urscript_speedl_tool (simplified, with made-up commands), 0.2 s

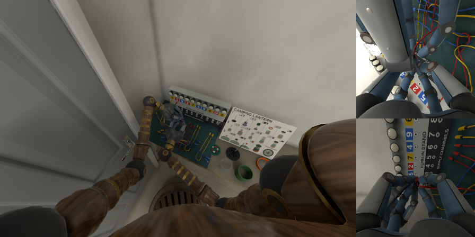R 17 766 508, 34 9 94, -69 70 18, 29, tips 0 -25 178, 25 0 178, 0 24 178, -24 0 178. L 21 762 556, 75 66 5, -57 67 -47, 0, tips 0 9 180, 12 -4 181, 0 -7 179, -10 1 180. Base. Head -10 54. Camera 945, 0 81 58, 100 0 0

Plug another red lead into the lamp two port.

right: speedl(in_tool([0.013, 0.012, 0.053, 0.00, 0.00, 0.00]), a=5)
right: rq_move(236)
right: set_thumb([0.000, 0.027, -0.010])
right: set_index([-0.034, 0.000, -0.018])
right: set_middle([0.000, -0.032, -0.015])
right: set_ring([0.034, 0.000, -0.018])
left: speedl(in_tool([0.000, 0.000, 0.000, 0.00, 0.00, 0.00]), a=5)
left: rq_move(255)
left: set_thumb([0.000, 0.000, 0.000])
left: set_index([0.000, 0.000, 0.000])
left: set_middle([0.000, 0.000, 0.000])
left: set_ring([0.000, 0.000, 0.000])
set_base([0.000, 0.000, 0.00])
set_head([0.00, 0.00])
